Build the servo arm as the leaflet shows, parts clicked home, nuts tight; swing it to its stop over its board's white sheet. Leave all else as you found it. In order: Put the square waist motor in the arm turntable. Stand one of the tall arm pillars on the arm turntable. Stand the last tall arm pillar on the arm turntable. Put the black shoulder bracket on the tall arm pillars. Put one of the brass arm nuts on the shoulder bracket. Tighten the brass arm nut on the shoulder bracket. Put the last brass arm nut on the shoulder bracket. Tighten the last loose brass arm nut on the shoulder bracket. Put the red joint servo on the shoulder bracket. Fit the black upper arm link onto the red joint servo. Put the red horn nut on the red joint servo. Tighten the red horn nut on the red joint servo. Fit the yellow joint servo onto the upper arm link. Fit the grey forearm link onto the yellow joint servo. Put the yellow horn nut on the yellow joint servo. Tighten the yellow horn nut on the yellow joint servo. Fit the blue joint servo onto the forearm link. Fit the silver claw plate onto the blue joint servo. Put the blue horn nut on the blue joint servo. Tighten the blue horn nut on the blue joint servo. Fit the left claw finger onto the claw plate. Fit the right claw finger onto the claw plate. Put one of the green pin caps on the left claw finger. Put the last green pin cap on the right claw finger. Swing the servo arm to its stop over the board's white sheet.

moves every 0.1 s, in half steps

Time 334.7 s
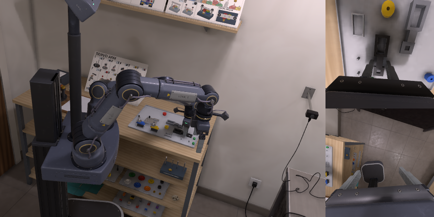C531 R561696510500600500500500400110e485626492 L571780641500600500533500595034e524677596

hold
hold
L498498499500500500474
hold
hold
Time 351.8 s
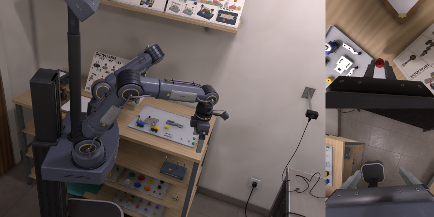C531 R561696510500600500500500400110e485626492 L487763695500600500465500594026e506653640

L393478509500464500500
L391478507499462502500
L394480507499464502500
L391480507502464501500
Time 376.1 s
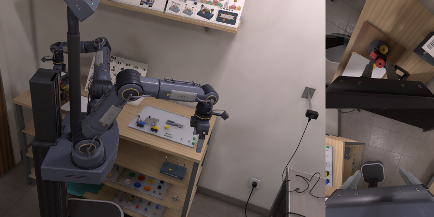C531 R561696510500600500500500400110e485626493 L358747707500600500478500598034e430669685

L498498499500398500500
L500500497500396500500
L500500497500396500500e507520508
L500498497500396500500
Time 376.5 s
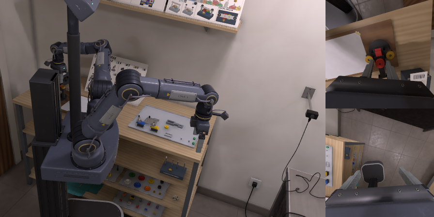C531 R561696510500600500500500400110e485626493 L358748707500600499416501555034e431672686

L498498499500396500500
L498498499502394501500e505516506
L500500497502396501500
L500500497500396500500
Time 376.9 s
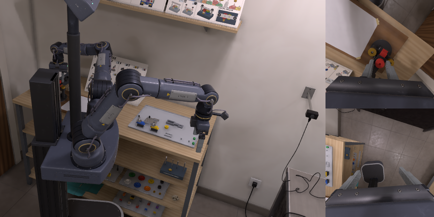C531 R561696510500600500500500400110e485626493 L358748707500600500402500479034e433676687

L498498499500396500500e502516504
L498498499500404500500
L500498497500440500500
hold
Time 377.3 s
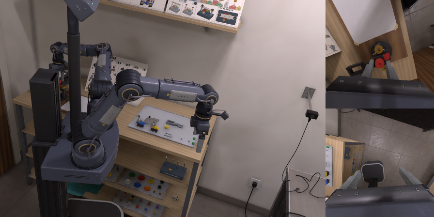C531 R561696510500600500500500400110e485626493 L358747707500600499429500430034e433678688

hold
L498498499500500500480
hold
hold
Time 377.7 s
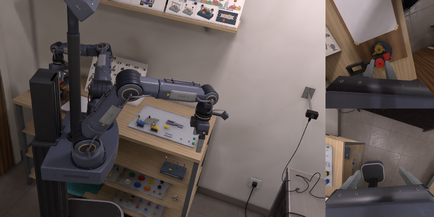C531 R561696510500600500500500400110e485626493 L358747707500600499429500429027e433678688

hold
hold
hold
L500500497501544498500
L500500497501588498500e497492498
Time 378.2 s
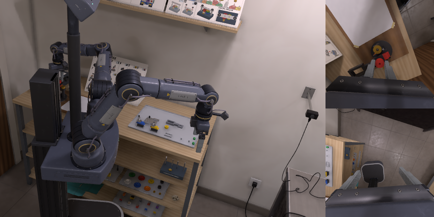C531 R561696510500600500500500400110e485626493 L358747707500600500415500447026e433677688

L500500497500602500500
L500500497500602500500
L500500497501606498500e495488496
L500500497501604498500
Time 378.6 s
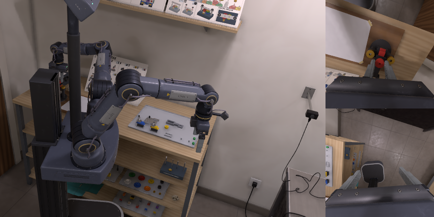C531 R561696510500600500500500400110e485626493 L358747707500600500401500512026e432675687

L500500497500604500500
L500500497498602499500
L500500497498604499500e494490495
L500500497500604500500
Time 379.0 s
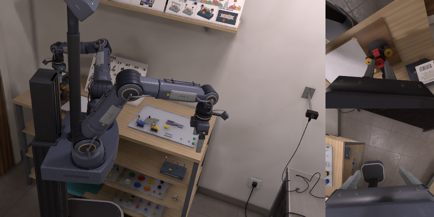C531 R561696510500600500500500400110e485626493 L358747707499600500447500585026e431671686

L500500497500604500500
L500500497498604499500
L500500497498604499500e494490495
L500500497500606500500
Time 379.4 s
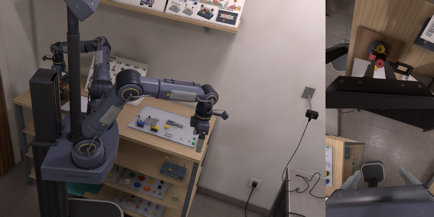C531 R561696510500600500500500400110e485626493 L358747707499600500522500597026e430668684

L500500497500606500500
L501500496498602499500
L501500496498602499500e492488494
L501500496500604500500
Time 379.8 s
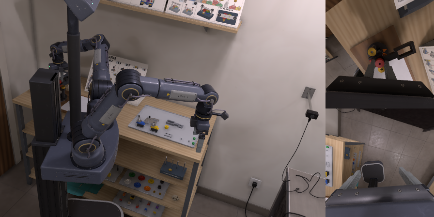C531 R561695510500600500500500400110e485626493 L358748707500600501585500553026e428664682

L501500496500604500500
L501500496499604502500
L499500494497602500500
L498500496498604499500e490492493
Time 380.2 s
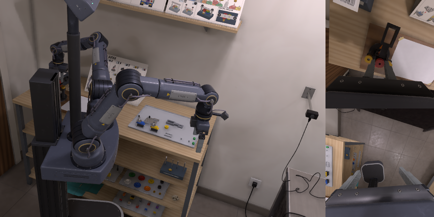C531 R561696510500600500500500400110e485626493 L358748707500600500597500478026e426660680

L498500496500606500500
L498500496500604500500
L498500496500604500500
L498500496500606500500
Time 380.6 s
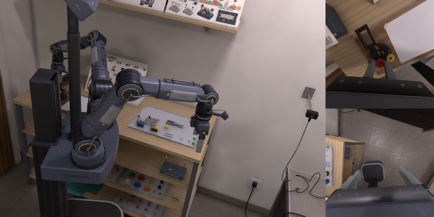C531 R561696510500600500500500400110e485626493 L358748707500600501561500421026e423657678

L498500496500602500500
L498500496500596500515
L498500496500560500508
Le502502501
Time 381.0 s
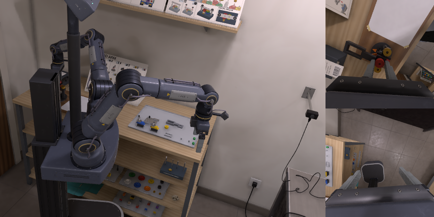C531 R561696510500600500500500400110e485626493 L358748707500600500500500400036e420655675

hold
L500498500500494500500
L500498500500458500500
L498500499500416500500
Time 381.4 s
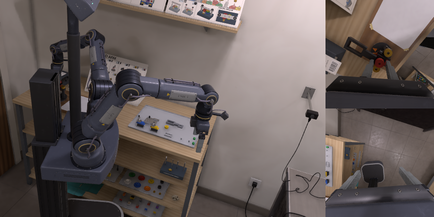C531 R561696510500600500500500400110e485626493 L358748707500600500521500402034e421656676

L500500497500398500500
L500498497500396500500
L498498499500394500500
L498498499500394500500e515520514
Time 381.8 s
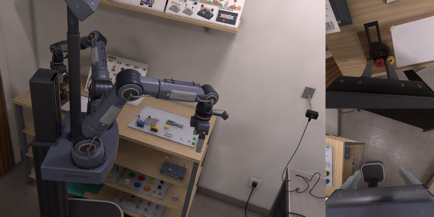C531 R561696510500600500500500400110e485626493 L358748707500600500584500446034e424658678

L501500498500398500500
L500500497500396500500
L497498498500394500500
L498498499500398500500
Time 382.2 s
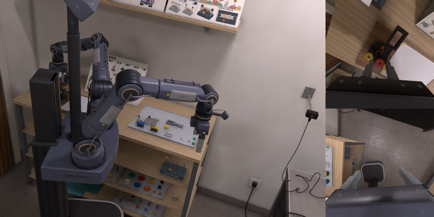C531 R561695510500600500500500400110e485626493 L358748707500600500598500522034e426662681

L500498497500396500500e513520513
L500498497500396500500
L498500499500394500500
L498500499500396500500
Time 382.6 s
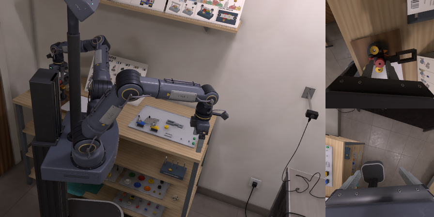C531 R561696510500600500500500400110e485626493 L358748707500600499554501584034e429666683

L500498497500396500500
L500498497502394501500e510518510
L500498497502394501500
L498500499501398498500
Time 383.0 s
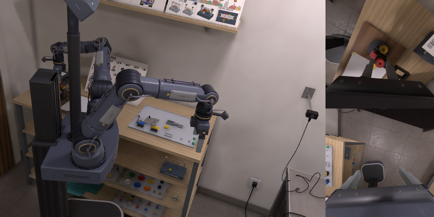C531 R561696510500600500500500400110e485626493 L358748707499600500489500599034e431669685

L498500499501396498500
L498498496500398500500e507520508
L500498497500396500500
L500500497500394500500
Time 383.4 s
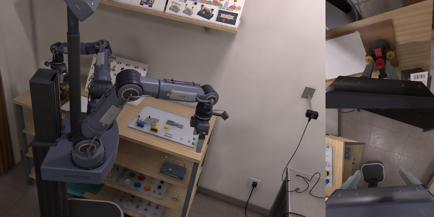C531 R561696510500600500500500400110e485626493 L358748707500600499422500562034e431673686

L498498499500394500500
L498498499500404500500e504516505
L500498497500440500500
hold
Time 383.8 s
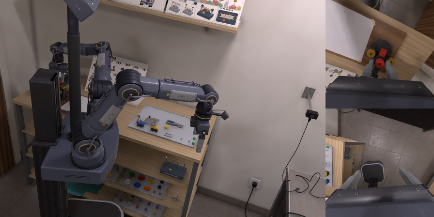C531 R561696510500600500500500400110e485626493 L358748707500600499400500500034e432676687

hold
L498498499500500500480
hold
hold
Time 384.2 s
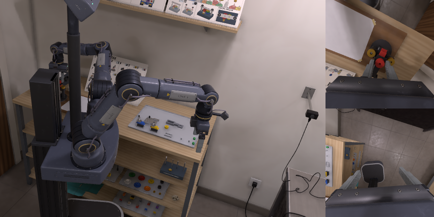C531 R561696510500600500500500400110e485626493 L358748707500600499400500500032e432676687

hold
hold
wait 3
L500500497500546500500
L500500497500590500500e500490497
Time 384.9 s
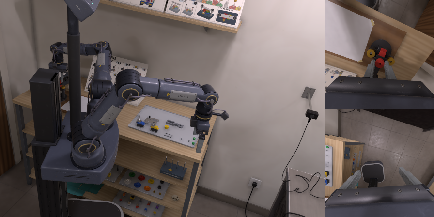C531 R561696510500600500500500400110e485626493 L358748707500600499400500504026e432675687

L500500497500604500500
L500500497500606500500
L500500497501606498500e495486494
L500500497501606498500
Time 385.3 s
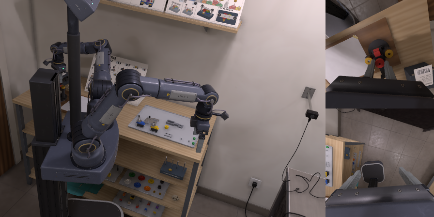C531 R561696510500600500500500400110e485626493 L358748707500600500440500580026e431672686

L500500497500608500500
L500500497500608500500
L500500497500606500500e495486494
L500500497500604500500
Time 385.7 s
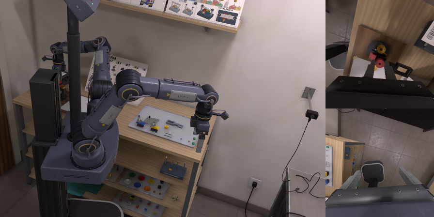C531 R561696510500600500500500400110e485626493 L358748707499600500516500599026e430668684

L500500497500606500500
L500500497500606500500e492486494
L500500497500606500500
L500500497498598499500
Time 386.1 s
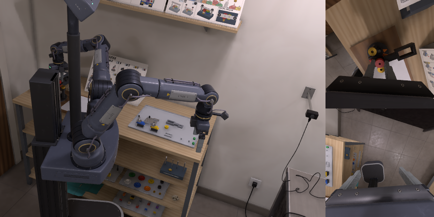C531 R561695510500600500500500400110e485626493 L358748707499600500582500557026e428664683

L500500497498562499500
L500500497500522500500
hold
hold
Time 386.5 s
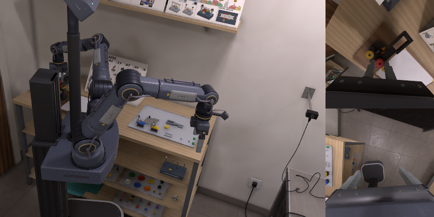C531 R561696510500600500500500400110e485626493 L358748707499600500595501532026e427663682

L500500497500508500500
L500500497500518500500
L500500497500520500500
L500500497500522500500
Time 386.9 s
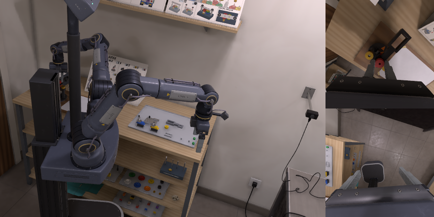C531 R561696510500600500500500400110e485626493 L358748707499600500598501522026e427662681

L500500497500522500500
L500500497500522500500
L500500497500522500500
L500500497500522500500
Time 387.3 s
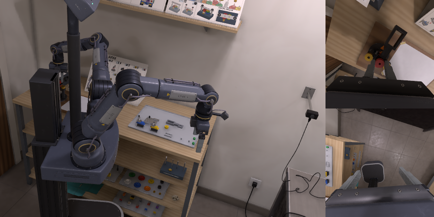C531 R561696510500600500500500400110e485626493 L358748707499600500600501505026e426661681

L500500497500522500500
L500500497500522500500
L500500497500522500500e499502502
L500500497500522500500
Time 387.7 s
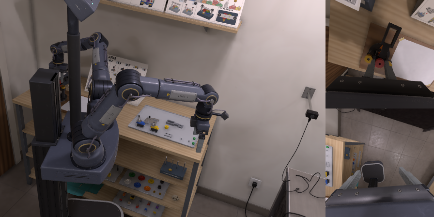C531 R561696510500600500500500400110e485626493 L358748707500600500599501489026e426661680

L500500497500522500500
L500500497500522500500
L500500497500522500500
L500500497500522500500
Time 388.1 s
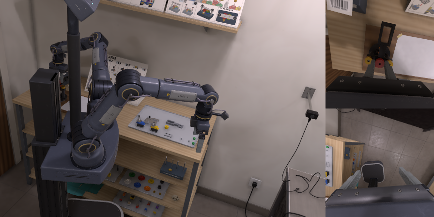C531 R561696510500600500500500400110e485626493 L358748707499600500597501475026e426660680

L500500497500522500500
L500500497500522500500
L500500497500518500500
L500500497501512498500
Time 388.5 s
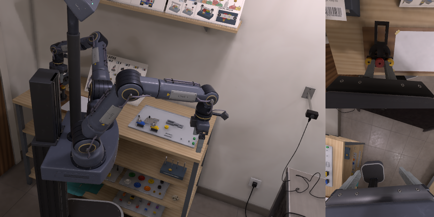C531 R561696510500600500500500400110e485626493 L358748707499600500592501460026e425659679

L500500500501508498500
L500500500498508499500
L500500500498508499500
L501500498500508500500
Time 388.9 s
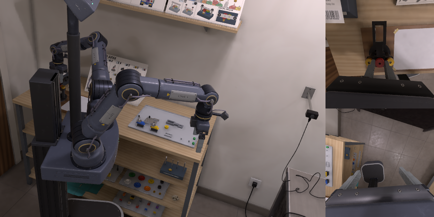C531 R561696510500600500500500400110e485626493 L358748707500600500589500455026e424660679

L501500498502514501500
L501500498500520500500
L501500498501522498500
L500498497501520498500
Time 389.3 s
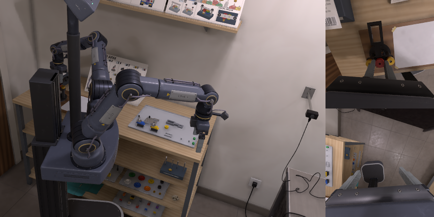C531 R561696510500600500500500400110e485626493 L358748707500600500582500443025e424659679

L500498497500512500500
hold
L500498497500502500500
hold
L500498497500502500500
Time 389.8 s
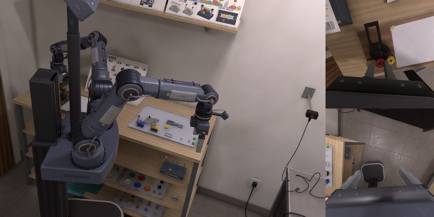C531 R561695510500600500500500400110e485626493 L358748707500600500579500439024e424658679

L501498498500510500500
L501498498500520500500
L501498498500524500500
L500498497501526498500
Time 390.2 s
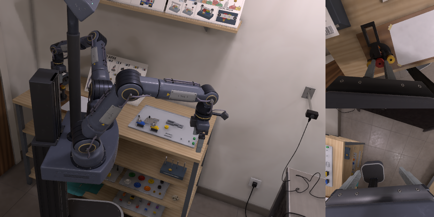C531 R561695510500600500500500400110e485626493 L358748707499600500572501431024e424658678

L500498497501526498500e499502502
L500498497500524500500
L501498498500518500500
L501498498500514500500
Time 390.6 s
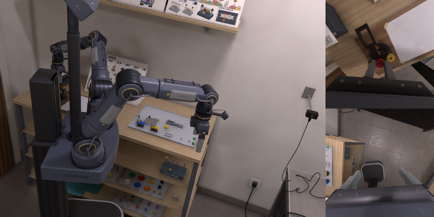C531 R561695510500600500500500400110e485626493 L358748707500600501561500421024e424658678

L500498497500510500500
L500498497500510500500
L500498497500498500500
hold
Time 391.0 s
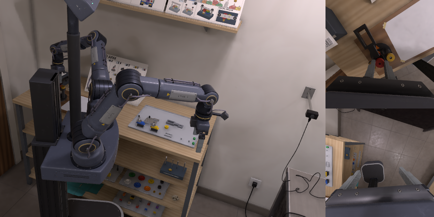C531 R561696510500600500500500400110e485626492 L358748707500600501558501418025e423658678

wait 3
L500498497500498500515
L500498497500498500509
hold
hold
